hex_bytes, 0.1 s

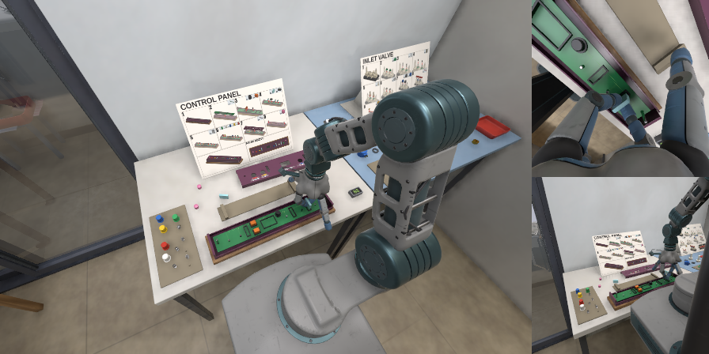R 146 694 426, 2 100 0, 88 -2 48, 3, tips 0 -10 158, 108 0 151, 0 12 158, -112 0 148. Base. Head -23 52. Camera 759, 0 79 61, 100 0 0

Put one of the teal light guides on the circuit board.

8067FA822800800800FFF800800800800800800800800800800800800800800800800800
